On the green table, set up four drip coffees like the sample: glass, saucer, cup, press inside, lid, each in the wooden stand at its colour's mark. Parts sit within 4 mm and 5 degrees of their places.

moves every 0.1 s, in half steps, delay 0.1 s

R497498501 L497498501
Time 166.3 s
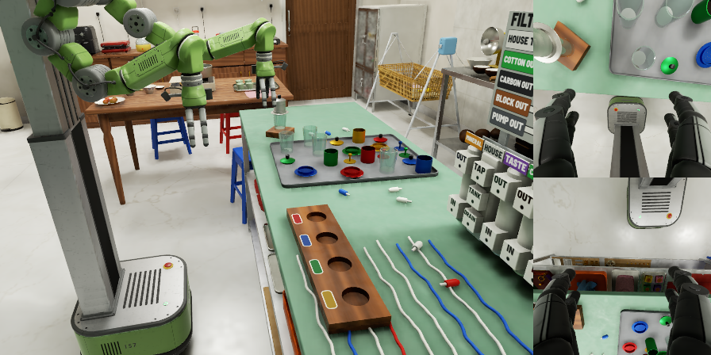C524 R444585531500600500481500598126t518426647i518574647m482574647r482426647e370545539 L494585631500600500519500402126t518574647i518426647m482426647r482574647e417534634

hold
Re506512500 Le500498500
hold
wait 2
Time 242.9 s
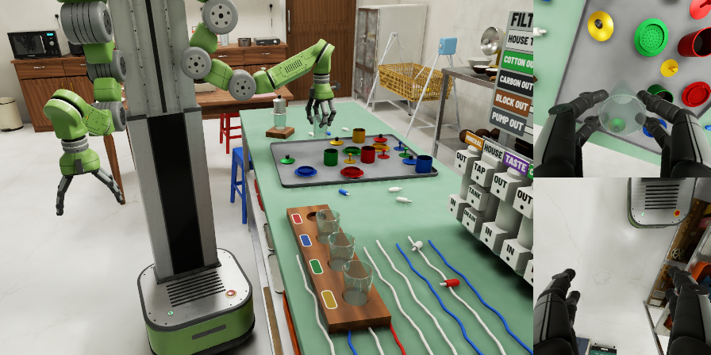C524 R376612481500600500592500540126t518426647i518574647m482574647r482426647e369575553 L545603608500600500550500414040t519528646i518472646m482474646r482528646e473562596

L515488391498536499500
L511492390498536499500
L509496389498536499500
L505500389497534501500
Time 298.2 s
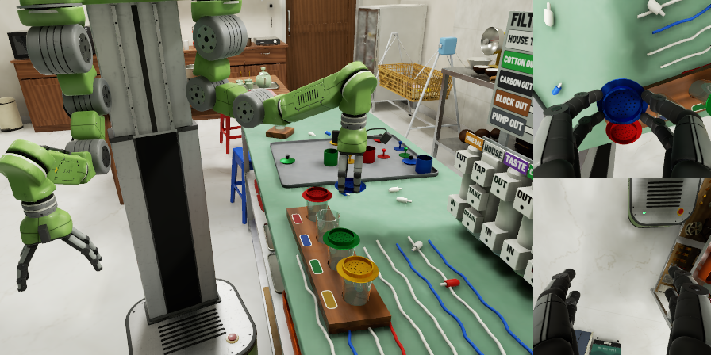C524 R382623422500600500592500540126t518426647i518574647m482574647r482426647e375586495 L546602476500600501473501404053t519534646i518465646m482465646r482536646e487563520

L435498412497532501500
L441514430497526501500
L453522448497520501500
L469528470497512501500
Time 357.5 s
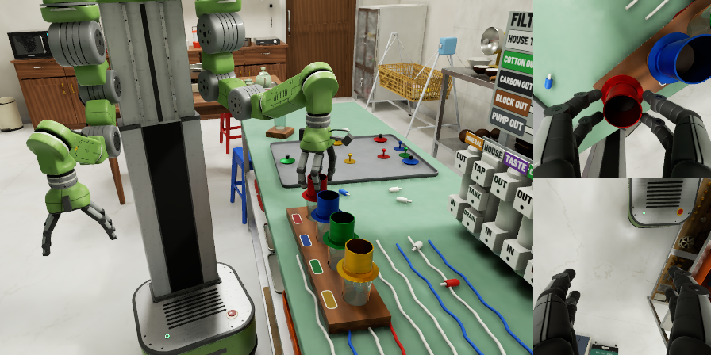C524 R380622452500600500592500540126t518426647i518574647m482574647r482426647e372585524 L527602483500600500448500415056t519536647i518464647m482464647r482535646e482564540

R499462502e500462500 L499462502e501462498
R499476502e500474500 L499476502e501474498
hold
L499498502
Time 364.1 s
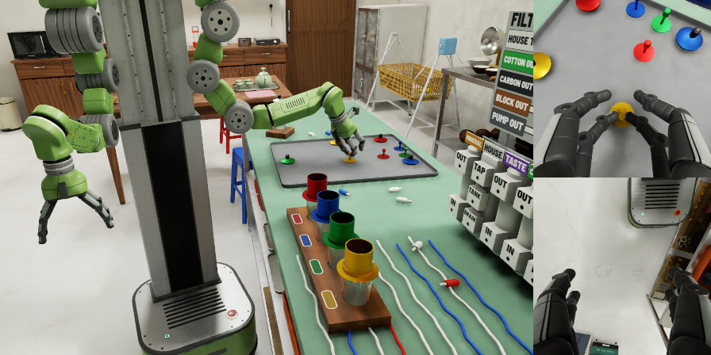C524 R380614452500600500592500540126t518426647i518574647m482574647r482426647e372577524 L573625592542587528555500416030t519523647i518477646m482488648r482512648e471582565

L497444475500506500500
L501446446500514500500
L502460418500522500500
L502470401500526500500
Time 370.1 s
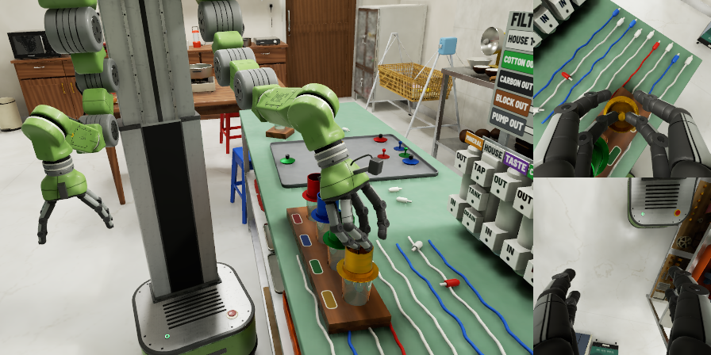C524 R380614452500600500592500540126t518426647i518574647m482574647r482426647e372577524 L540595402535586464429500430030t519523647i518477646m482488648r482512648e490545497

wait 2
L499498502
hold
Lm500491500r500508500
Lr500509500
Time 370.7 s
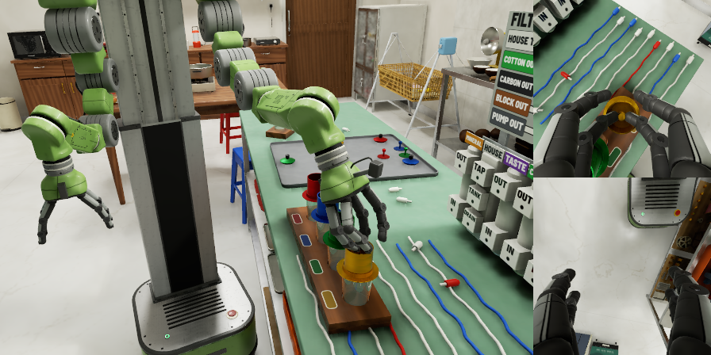C524 R380614452500600500592500540126t518426647i518574647m482574647r482426647e372577524 L541596402535586464429500430030t519523647i518477646m482488648r482512648e490545497

Lm500491499r500509499
Lm500494500r500506500
hold
Lm500497502r500503502
Lm500499503r500500503
Lm500503502r500497502
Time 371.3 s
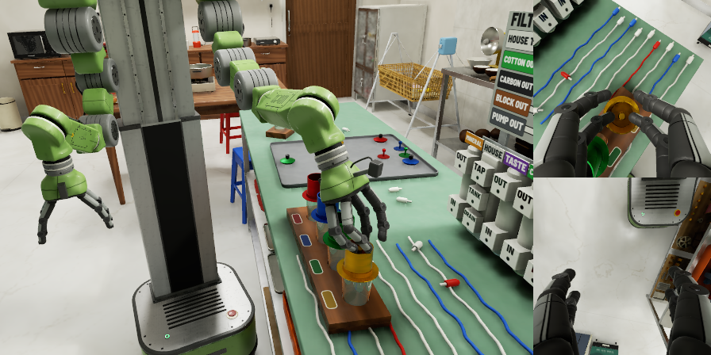C524 R380614452500600500592500540126t518426647i518574647m482574647r482426647e372577524 L541596402535586464429500430030t519523647i518477646m482482647r482518647e490545497

Lm500504502r500496502
hold
hold
Lm500497498r500502498
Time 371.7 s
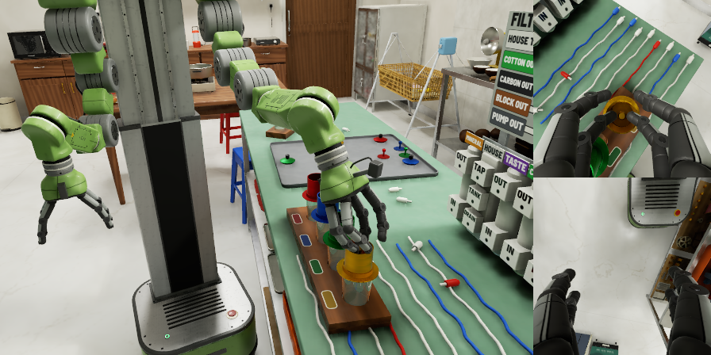C524 R380614452500600500592500540126t518426647i518574647m482574647r482426647e372577524 L540596402535587464429500430030t519523647i518477646m482485650r482515649e490545497

Lm500497498
hold
Lr500502500
hold
L498498504
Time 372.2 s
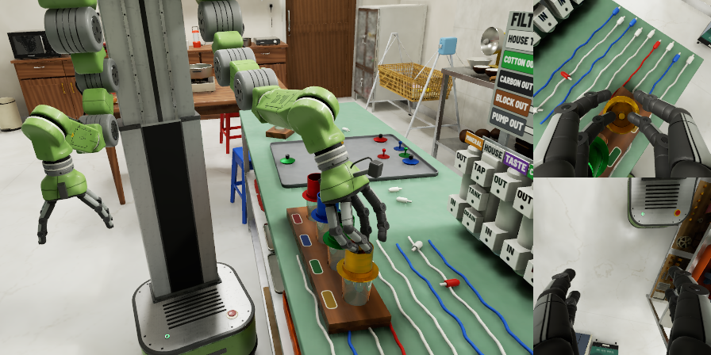C524 R380614452500600500592500540126t518426647i518574647m482574647r482426647e372577524 L540596402535586464429500430030t519523647i518477646m482483648r482516647e490545497

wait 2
L500484504m500500501
L503468508500498500500
L509456521500496500500m500499500
L512458538500494500500m500499499
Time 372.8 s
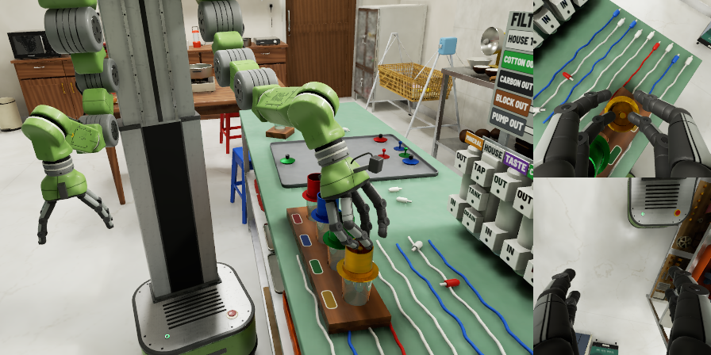C524 R380614452500600500592500540126t518426647i518574647m482574647r482426647e372577524 L541593403536586464429500429030t519523647i518477646m482483648r482517648e490545497

L525472565500492500500r500501499
L537490587500488500500m500499499
L545506601502486501500
L545512605502484501500
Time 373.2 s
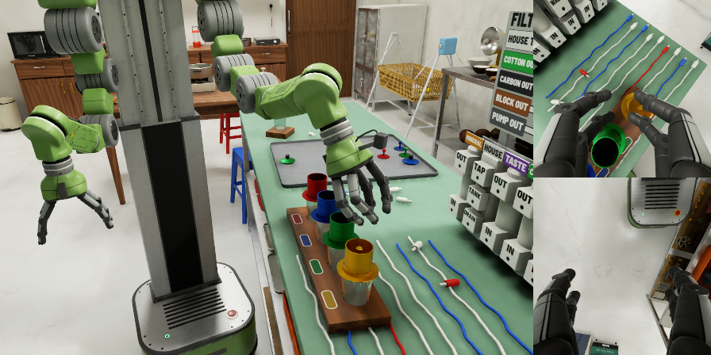C524 R380614452500600500592500540126t518426647i518574647m482574647r482426647e372577524 L546587415538586466433500425030t519523647i518477646m482482647r482517647e490550505

L545516605502482501500
L545516605502482501500
L545516605503480499500
L544516607501480498500
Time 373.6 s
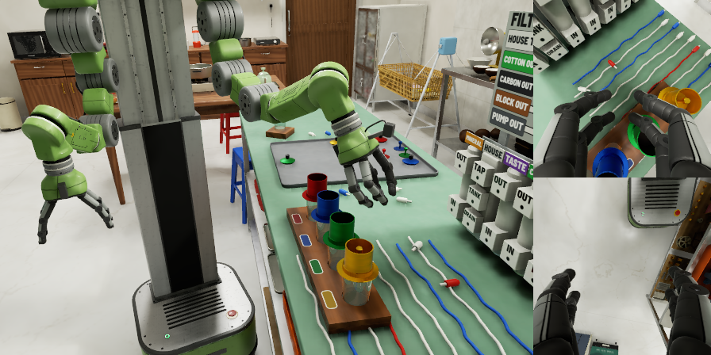C524 R380614452500600500592500540126t518426647i518574647m482574647r482426647e372577524 L555590436541586471442499418030t519523647i518477646m482482647r482518647e491559518

L544516607500480500500
L544516607502480501500
L545516605502478501500
L546518604502478501500
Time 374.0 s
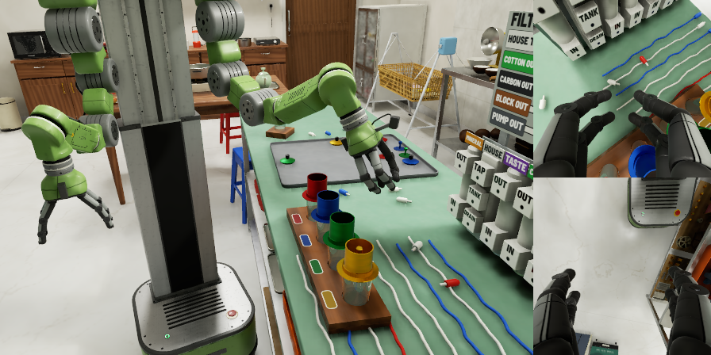C524 R380614452500600500592500540126t518426647i518574647m482574647r482426647e372577524 L565594458545586476454499411030t519523647i518477646m482482647r482518647e491566529

L543518605502476501500
L543516605503476499500
L543514605501476498500
L544514603501476498500
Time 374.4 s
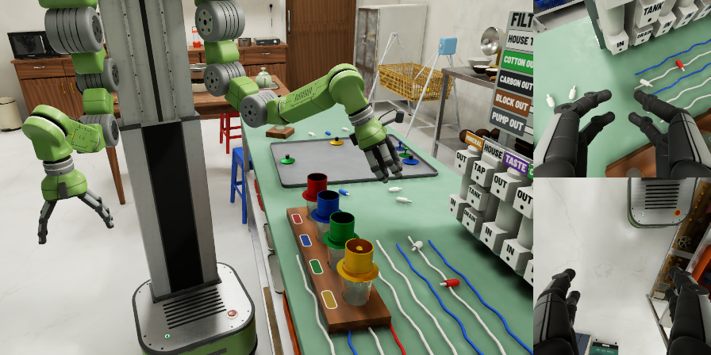C524 R380614452500600500592500540126t518426647i518574647m482574647r482426647e372577524 L574597480547587484469500405030t519523647i518477646m482482647r482518647e491569538

L543516605502476501500
L543516605502476501500
L543516605500476500500
L544514603501476498500
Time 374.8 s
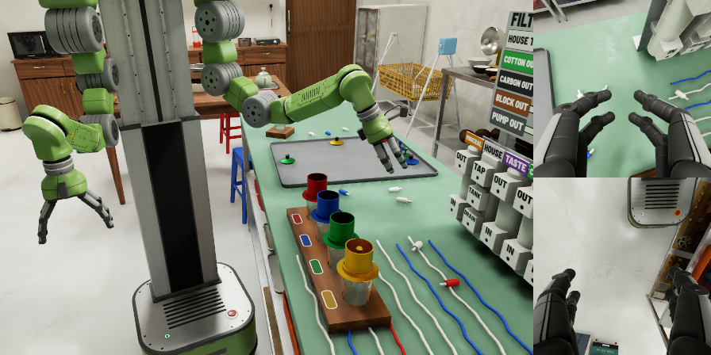C524 R380614452500600500592500540126t518426647i518574647m482574647r482426647e372577524 L584601502549587493486500401030t519523647i518477646m482482647r482518647e492572546

L544514603501476498500
L544514603501476498500
L544514603502476501500
L541514604502476501500
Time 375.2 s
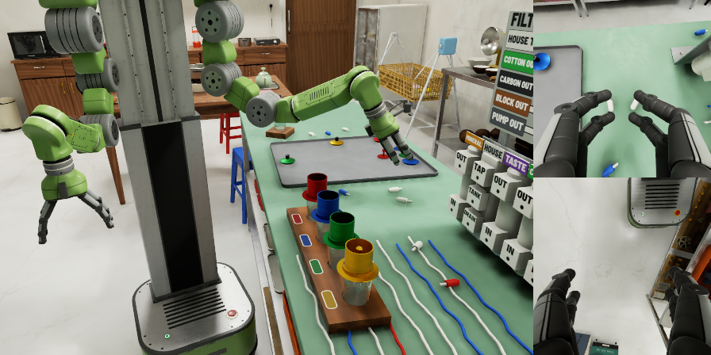C524 R380614452500600500592500540126t518426647i518574647m482574647r482426647e372577524 L594604523550586501503499400030t519523647i518477646m482482647r482518647e494573551

L542514602501476498500
L543514605501476498500
L544512603501478498500
L542514602500478500500
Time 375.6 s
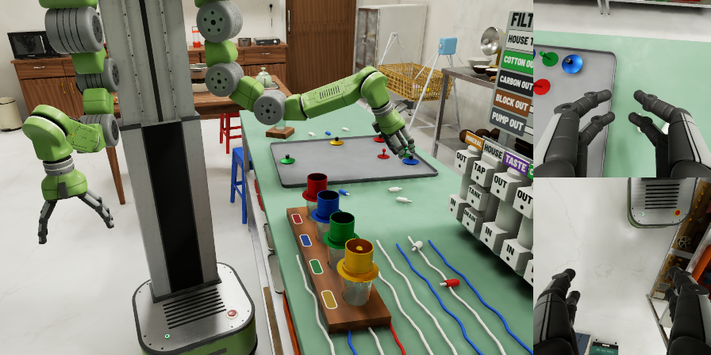C524 R380614452500600500592500540126t518426647i518574647m482574647r482426647e372577524 L602607542549587509518500402030t519523647i518477646m482482647r482518647e499572556

L542514602501478498500
L544514603503480499500
L542514602501482498500
L542512602501482498500
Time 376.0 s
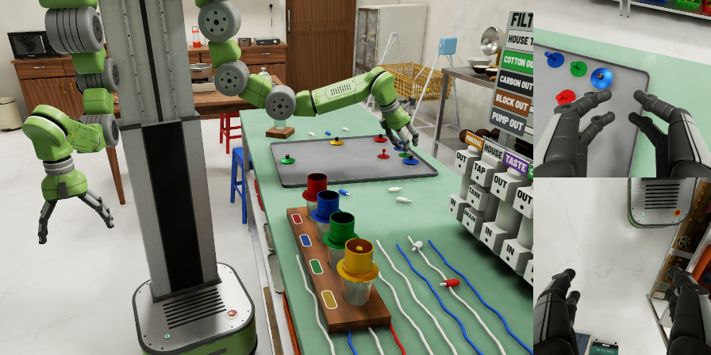C524 R380614452500600500592500540126t518426647i518574647m482574647r482426647e372577524 L613611567547587517535500406030t519523647i518477646m482482647r482518647e507570561

L541514604500480500500
L542512602500482500500
L539510594501484498500
L535508582501488498500
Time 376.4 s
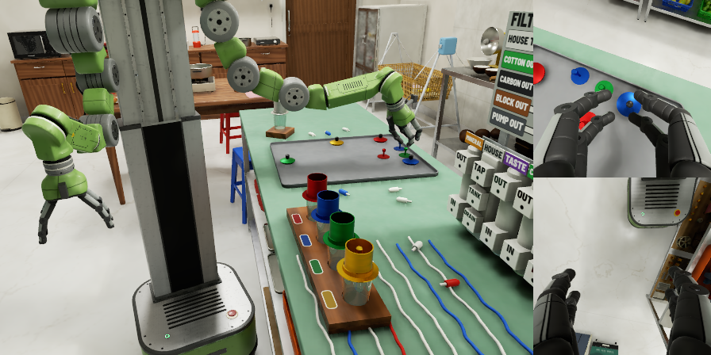C524 R380614452500600500592500540126t518426647i518574647m482574647r482426647e372577524 L621614586544587523546500411030t519523647i518477646m482482647r482518647e518564568

L523506559501490498500
L513502536501494498500
L505500515
hold
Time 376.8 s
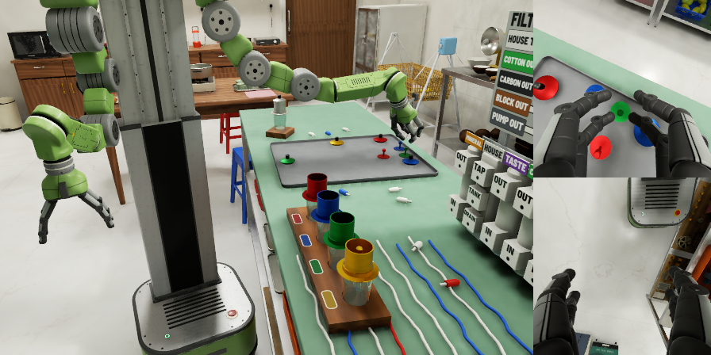C524 R380614452500600500592500540126t518426647i518574647m482574647r482426647e372577524 L628617601542587526553500415030t519523647i518477646m482482647r482518647e525559573

hold
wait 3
L497498501
hold
hold
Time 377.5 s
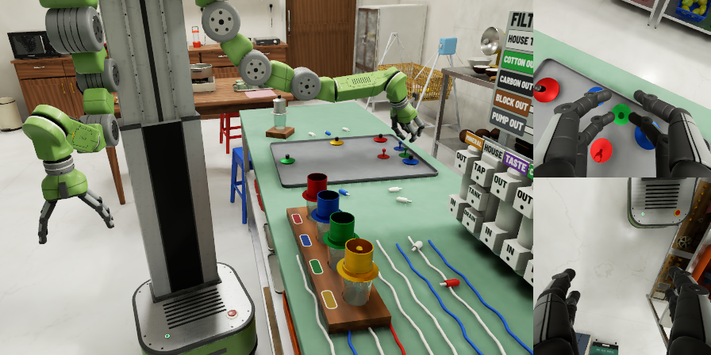C524 R380614452500600500592500540126t518426647i518574647m482574647r482426647e372577524 L628617602542587527553500415030t519523647i518477646m482482647r482518647e525559574

hold
hold
L496498498
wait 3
L496506500m500495500r500505500
L496516500
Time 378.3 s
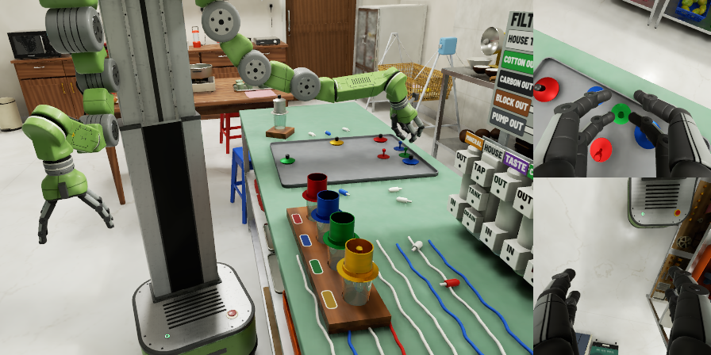C524 R380614452500600500592500540126t518426647i518574647m482574647r482426647e372577524 L628617602542587527553500415030t519523647i518477646m482482647r482518647e525559573

L495530502
L497534501
L497530501r500501500
L497522501
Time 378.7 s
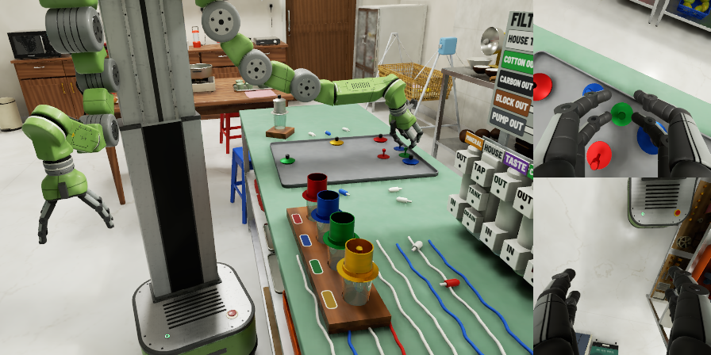C524 R380614452500600500592500540126t518426647i518574647m482574647r482426647e372577524 L628622602542587527553500416030t519523647i518477646m482477647r482522647e525560574

L496512500
hold
hold
hold
Lm500510501r500491501
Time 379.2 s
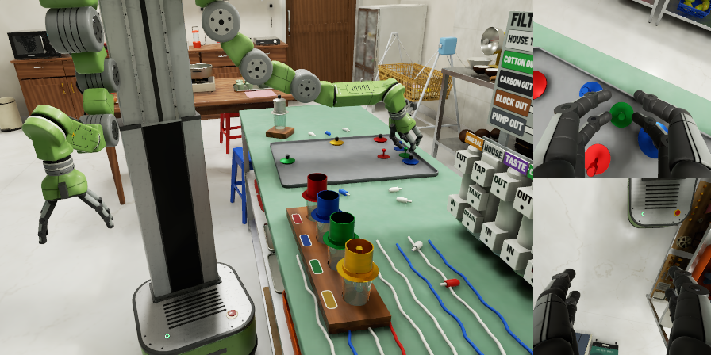C524 R380614452500600500592500540126t518426647i518574647m482574647r482426647e372577524 L627626602542587527553500415030t519524647i518477646m482477647r482523647e525560574

hold
Lm500510500r500490500
Lm500509499r500491499
Lr500493499
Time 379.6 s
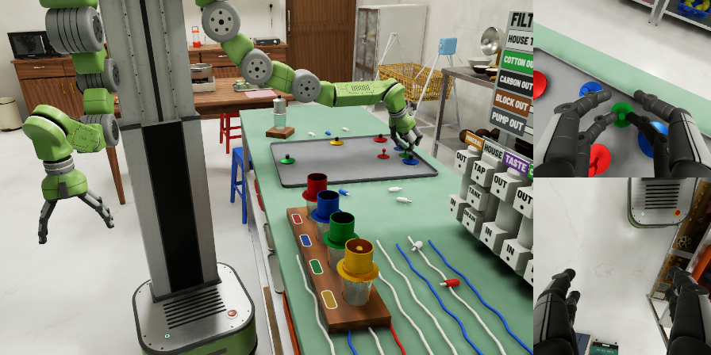C524 R380614452500600500592500540126t518426647i518574647m482574647r482426647e372577524 L628626602542587527553500415030t519524647i518477646m482486648r482514648e525560574

Lm500509498r500490498
Lm500513495r500487496
Lm500516493r500485495
Lm500518492r500484493
Lr500483492
hold
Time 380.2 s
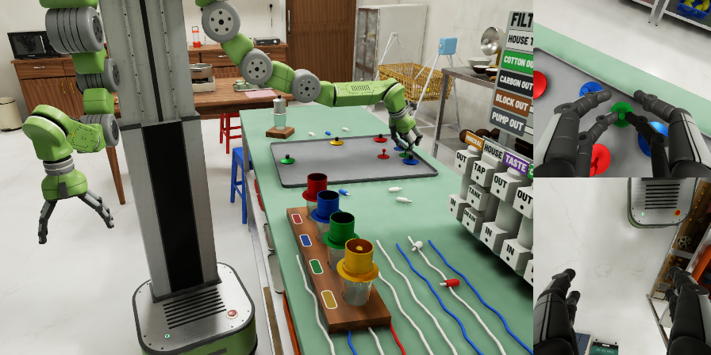C524 R380614452500600500592500540126t518426647i518574647m482574647r482426647e372577524 L627626602542587527553500415030t519523647i518477646m482488648r482511648e525560574

hold
L497484501
L496468498
L493446491
L484434476500504500500
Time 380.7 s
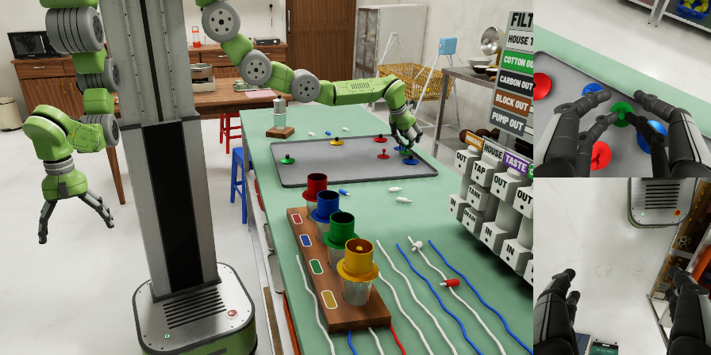C524 R380614452500600500592500540126t518426647i518574647m482574647r482426647e372577524 L627622601542587527553500415030t519523647i518477646m482488648r482511648e525560573

L473434452500508500500
L459448427500512500500
L451464410500514500500
L448474402499516502500
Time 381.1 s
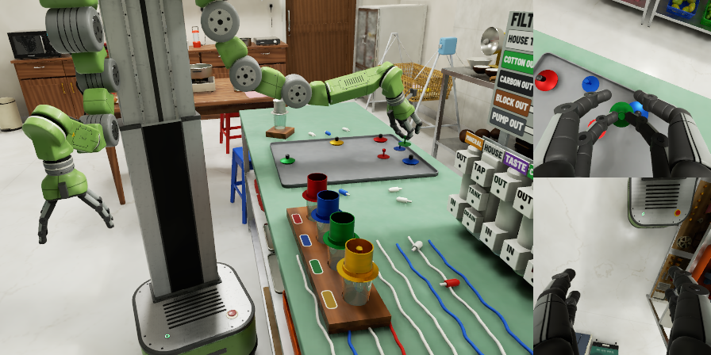C524 R380614452500600500592500540126t518426647i518574647m482574647r482426647e372577524 L621610590545586524548500412030t519523647i518477646m482488648r482511648e518564569

L446478401499518502500
L446480401499518502500
L447482400499520502500
L447480400500520500500
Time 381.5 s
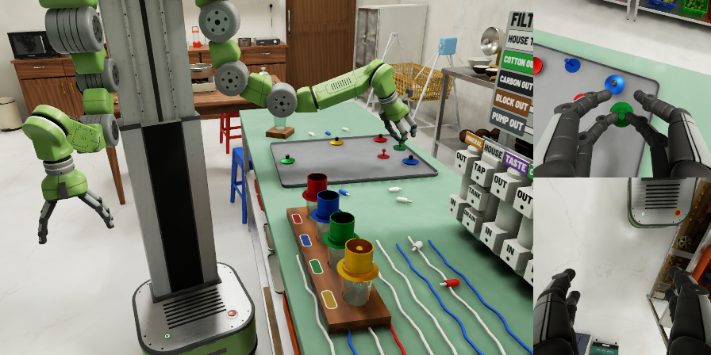C524 R380614452500600500592500540126t518426647i518574647m482574647r482426647e372577524 L610605569547586518537500407030t519523647i518477646m482488648r482511648e507569563

L446480401500520500500
L446480401499522502500
L446480401499522502500
L446480401499524502500
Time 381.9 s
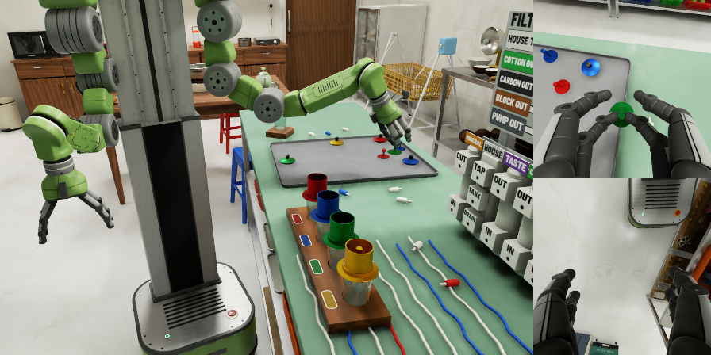C524 R380614452500600500592500540126t518426647i518574647m482574647r482426647e372577524 L600601548549586511522500402030t519523647i518477646m482488648r482511648e498571557

L446482401499524502500
L447482400499524502500
L447482400500524500500
L446478401500526500500
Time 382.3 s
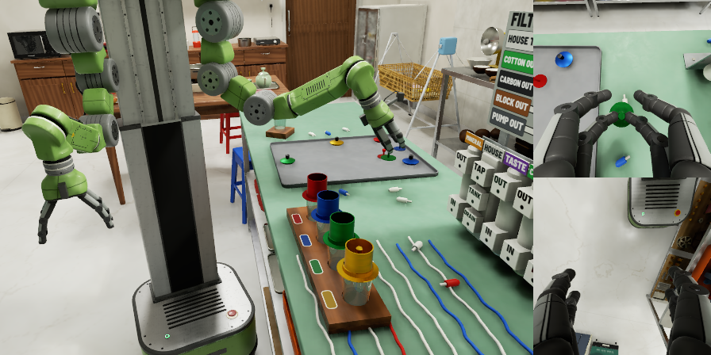C524 R380614452500600500592500540126t518426647i518574647m482574647r482426647e372577524 L589598528550586503506500400030t519523647i518477646m482488648r482511648e491572553

L446480401499526502500
L448480402497526501500
L448482402497526501500
L448480402499526502500
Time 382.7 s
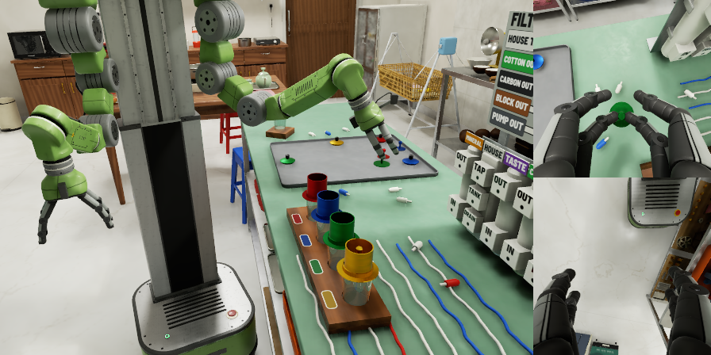C524 R380614452500600500592500540126t518426647i518574647m482574647r482426647e372577524 L578594507550586494488500401030t519523647i518477646m482488648r482511648e488571549

L448478402500526500500
L447480404500524500500
L447480404497524501500
L448480402497524501500
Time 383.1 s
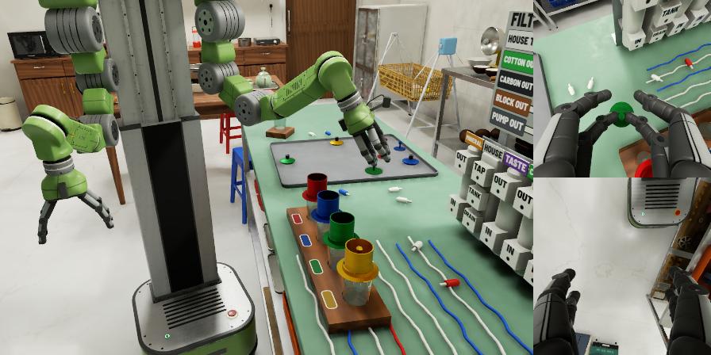C524 R380614452500600500592500540126t518426647i518574647m482574647r482426647e372577524 L567590486548586486470501404030t519523647i518477646m482488648r482511648e486569543

L448480402497526501500
L449480403498524499500
L449480405500524500500
L447480404499522502500
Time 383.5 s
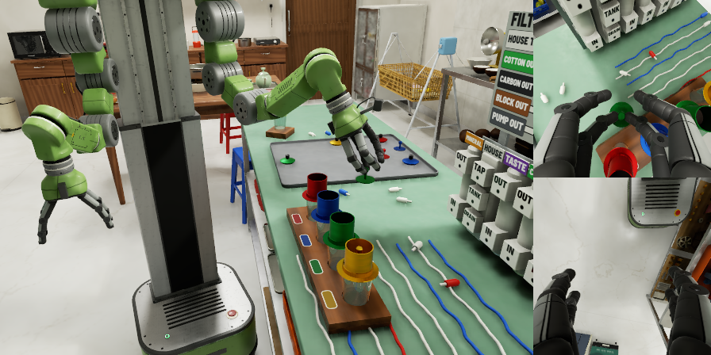C524 R380614452500600500592500540126t518426647i518574647m482574647r482426647e372577524 L556586465545586478454501411030t519523647i518477646m482488648r482511648e486566535

L447480404497522501500
L449482405498522499500
L449484405498520499500
L452490408497518501500
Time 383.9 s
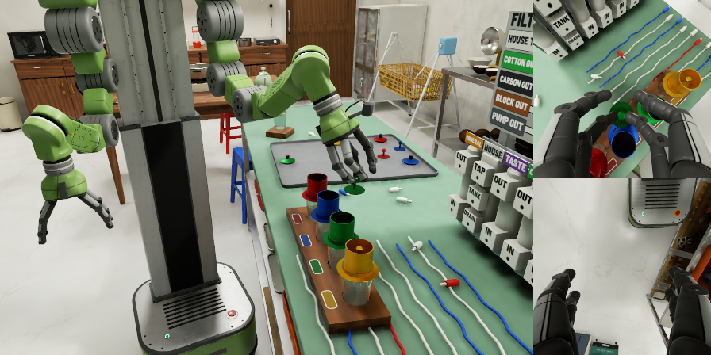C524 R380614452500600500592500540126t518426647i518574647m482574647r482426647e372577524 L545583445541587471441501419030t519523647i518477646m482488648r482511648e486562525

L460506425497516501500
L469522444498512499500
L481528468
L493526486498504499500
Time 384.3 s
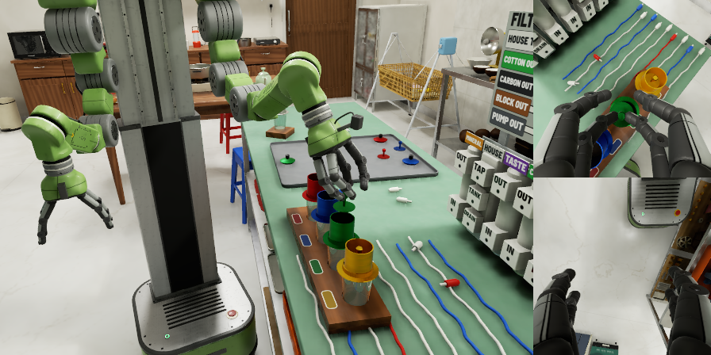C524 R380614452500600500592500540126t518426647i518574647m482574647r482426647e372577524 L537585429538587467434501425030t519523647i518477646m482488648r482511648e485558516

L498516499
hold
hold
L499498502499500502500
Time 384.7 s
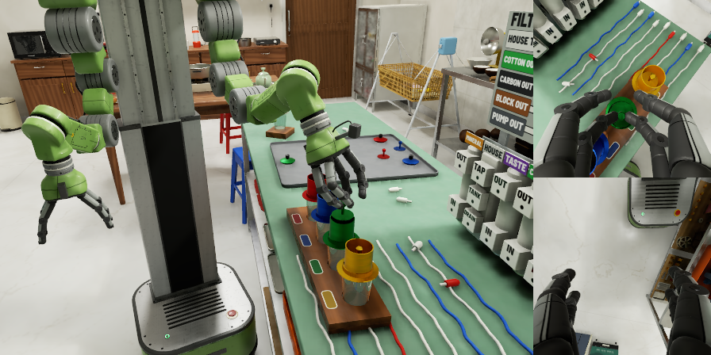C524 R380614452500600500592500540126t518426647i518574647m482574647r482426647e372577524 L537588428538586466433500426030t519523647i518477646m482488648r482511648e484560516

hold
hold
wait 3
L503500503
hold
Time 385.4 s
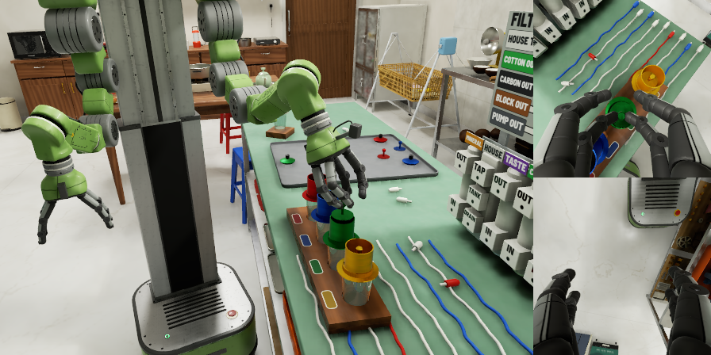C524 R380614452500600500592500540126t518426647i518574647m482574647r482426647e372577524 L537588428537587466433500426030t519523647i518477646m482488648r482511648e484560516

hold
hold
L498500504
L498502506
L498506506
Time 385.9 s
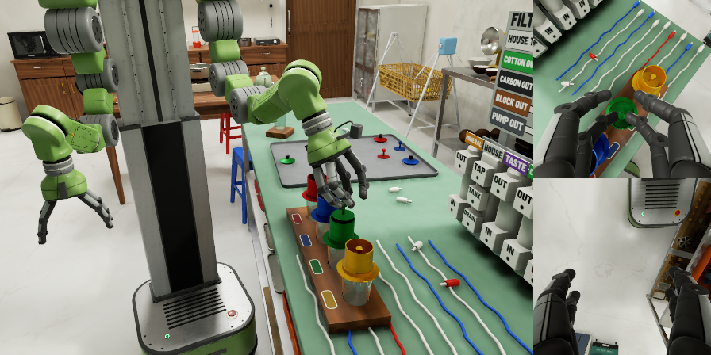C524 R380614452500600500592500540126t518426647i518574647m482574647r482426647e372577524 L537588428537587466433500426030t519523647i518477646m482488648r482511648e484560516

L498508504
L499510502
L499510502
L499510502
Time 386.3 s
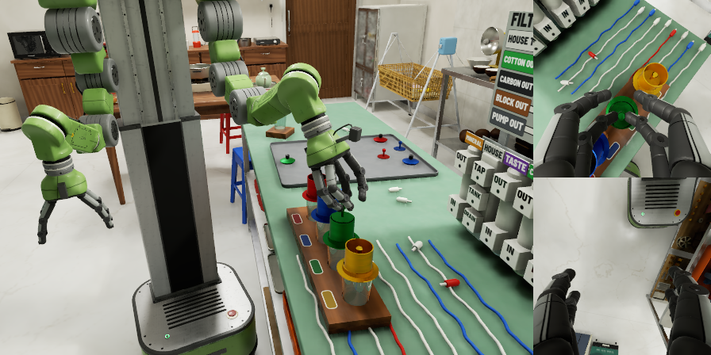C524 R380614452500600500592500540126t518426647i518574647m482574647r482426647e372577524 L537590429537587466433500426030t519523647i518477646m482488648r482511648e484561517

L499512502
L499512502
L499510502
L499508502
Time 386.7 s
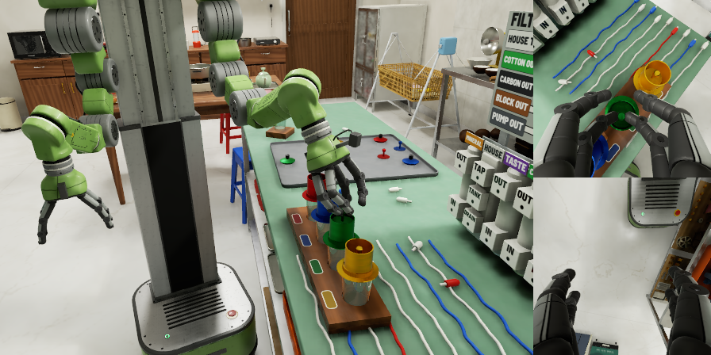C524 R380614452500600500592500540126t518426647i518574647m482574647r482426647e372577524 L537592429537587466433500426030t519523647i518477646m482488648r482511648e484562517

L499510502
L499510502
L499508502
L499504502
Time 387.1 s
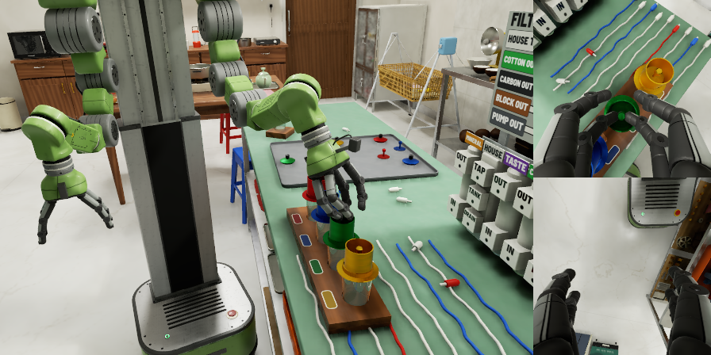C524 R380614452500600500592500540126t518426647i518574647m482574647r482426647e372577524 L537595429537587466433500426030t519523647i518477646m482488648r482511648e484563518

hold
hold
Lm500493500r500507500
Lm500490500r500510500
Lm500491499r500509499
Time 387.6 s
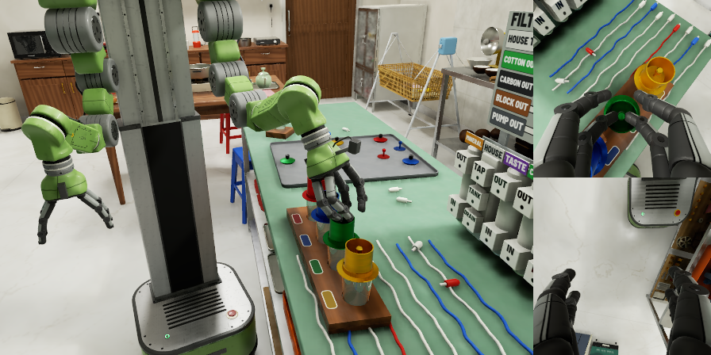C524 R380614452500600500592500540126t518426647i518574647m482574647r482426647e372577524 L537596429537587466433500426030t519523647i518477646m482487648r482512648e484563518

L499500502m500493500r500507500
Lm500498500r500502500
Lm500499501r500501502
Lm500501502r500499502
Lm500503502r500497502
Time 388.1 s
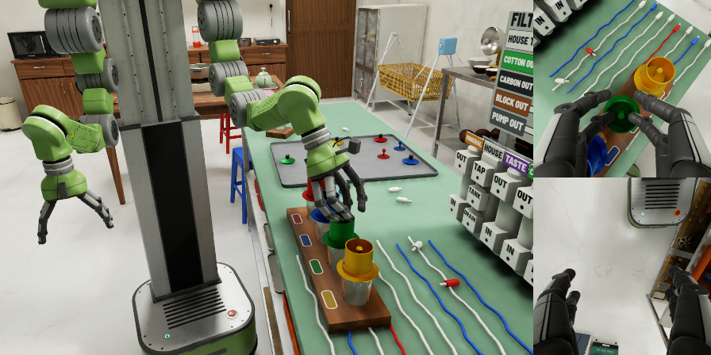C524 R380614452500600500592500540126t518426647i518574647m482574647r482426647e372577524 L537596429537587466433500426030t519523647i518477646m482482647r482518647e484563518

Lm500504502r500497502
hold
L499498502m500501500r500499500
Lm500499499r500501498
L499496502m500498498r500502498
